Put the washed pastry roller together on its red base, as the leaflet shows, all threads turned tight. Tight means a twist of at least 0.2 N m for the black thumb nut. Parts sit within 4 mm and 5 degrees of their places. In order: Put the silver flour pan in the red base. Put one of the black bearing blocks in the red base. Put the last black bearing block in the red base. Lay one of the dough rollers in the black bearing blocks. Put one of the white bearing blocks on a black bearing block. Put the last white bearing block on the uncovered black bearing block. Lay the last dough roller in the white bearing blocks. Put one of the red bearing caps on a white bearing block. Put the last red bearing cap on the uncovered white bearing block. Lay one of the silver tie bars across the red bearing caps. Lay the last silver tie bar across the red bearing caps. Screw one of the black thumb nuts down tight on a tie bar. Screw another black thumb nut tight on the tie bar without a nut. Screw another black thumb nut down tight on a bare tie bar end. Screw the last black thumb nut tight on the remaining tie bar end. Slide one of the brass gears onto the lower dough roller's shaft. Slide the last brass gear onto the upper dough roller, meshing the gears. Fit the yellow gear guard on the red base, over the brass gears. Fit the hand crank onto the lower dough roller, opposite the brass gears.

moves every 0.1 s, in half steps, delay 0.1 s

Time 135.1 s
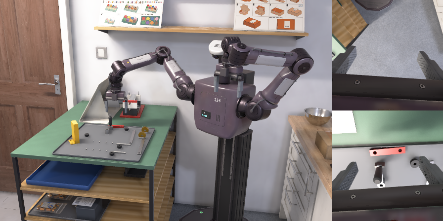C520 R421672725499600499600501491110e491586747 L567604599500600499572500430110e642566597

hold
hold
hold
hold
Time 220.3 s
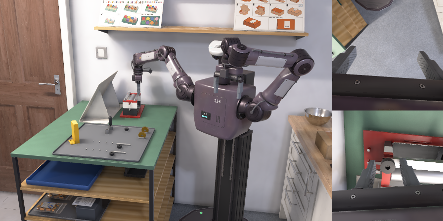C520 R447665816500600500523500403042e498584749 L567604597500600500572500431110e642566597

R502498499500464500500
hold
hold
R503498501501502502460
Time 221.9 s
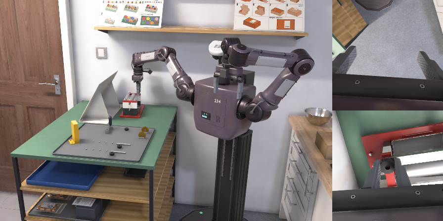C520 R447665816500600500479500402023e498585751 L567604597500600500572500431110e642566597

R503498501500542500500
hold
R503498501501508502500
hold
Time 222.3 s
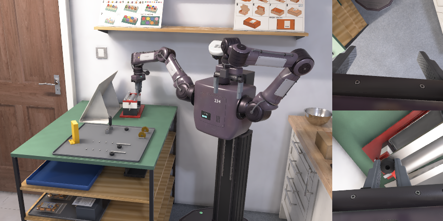C520 R447665816500600500447500415023e498587752 L567604597500600500572500431110e642566597

hold
R503498501500506500510
hold
hold
hold
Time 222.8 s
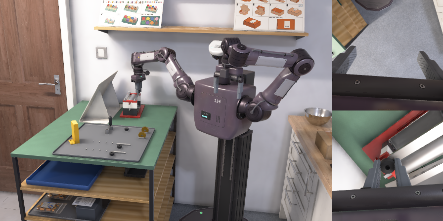C520 R447665816500600500446500416023e498587752 L567604597500600500572500431110e642566597

hold
hold
R503492497
R503480497
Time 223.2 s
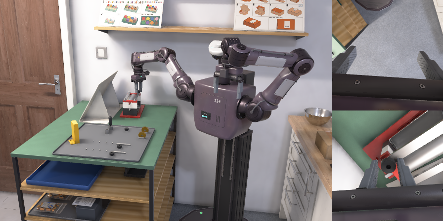C520 R447665816500600500444500417033e498587752 L566604597500600500572500431110e642566597

R503466497500498500500
R502452493500492500500
R501450483500484500500
R500456468500472500500
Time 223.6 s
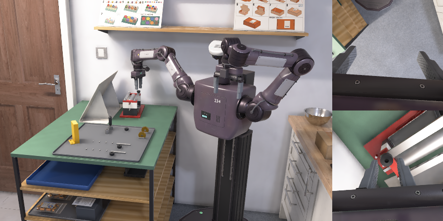C520 R447657815500600500448500414033e497585750 L567604597500600500572500431110e642566597

R499466454500458500500
R499478439500444500500
R500492430500438500508
R498502427498436501500e537472483
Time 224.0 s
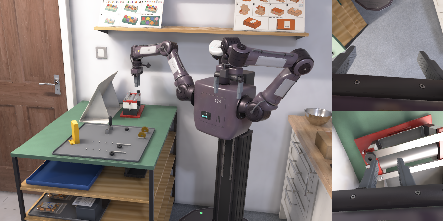C520 R446651804500600501482501402033e502576743 L567604597500600500572500431110e642566597

R496508425498436501500e538496513
R495512423498436501500e540516537
R499514422500434500500e540524543
R501516422500434500500e534524537
